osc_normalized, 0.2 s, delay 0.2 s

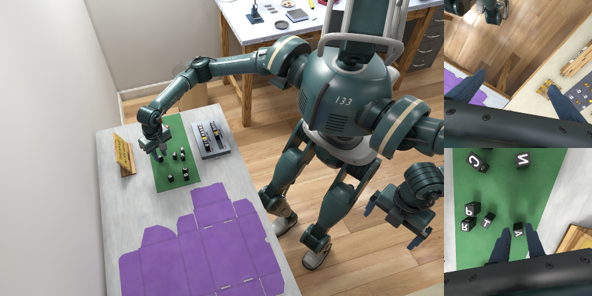R 521 -389 40, 0 0 -100, 100 5 0, 26. L 292 356 240, 0 0 -100, 0 100 0, 110. Base. Camera 835 390 1031, -40 -50 -77, -75 66 -4

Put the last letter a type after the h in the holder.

[0.000, 0.000, 0.000, 0.000, 0.000, 0.000, 0.53, 0.000, 0.000, 0.000, 0.000, 0.000, 0.000, -1.00, 0.000, 0.000, 0.000]
